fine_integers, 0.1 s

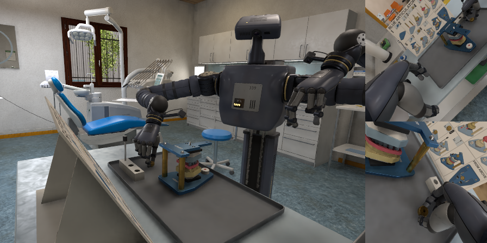R 509 -171 23, 0 0 -100, 93 38 0, 9, tips 15 30 124, 16 63 125, 6 44 67, -10 40 59, -22 40 54. L 389 279 227, 0 0 -100, -87 50 0, 68, tips 15 -5 125, 24 -88 125, 6 -88 126, -10 -40 66, -22 -39 59. Camera 1031 389 330, -76 -61 -20, -63 77 3
50872,-17122,2347,-17537,-26042,-54,887,1469,2966,12406,1594,6346,12534,632,4360,6667,-994,4016,5872,-2159,4036,5354,38939,27911,22716,-15720,27186,73,6782,1484,-498,12453,2400,-8770,12539,614,-8789,12557,-967,-4005,6576,-2159,-3928,5927

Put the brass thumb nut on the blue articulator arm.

50846,-17026,3735,-17541,-26046,-55,0,1688,4692,11860,1820,4664,11959,632,4360,6367,-1000,4096,5717,-2159,4136,5154,38936,27937,22712,-15719,27186,70,6826,1494,-494,12452,2398,-8787,12539,609,-8881,12560,-970,-3997,6574,-2138,-3925,5870
